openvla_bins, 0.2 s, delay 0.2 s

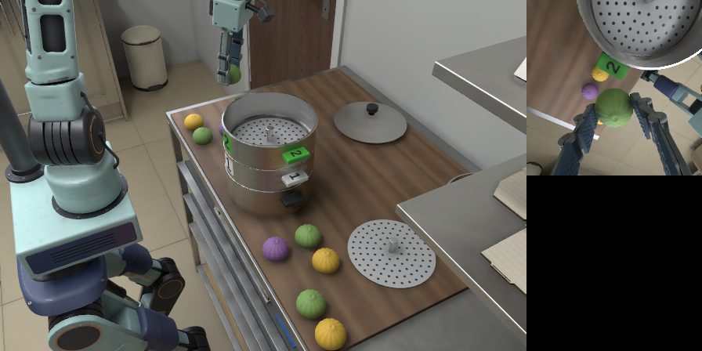R -79 -249 1054, -12 70 70, -32 64 -70, 53. Base. Camera 789, -1 -75 -67

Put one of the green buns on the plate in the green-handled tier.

140 154 106 128 128 128 97 128 128 128
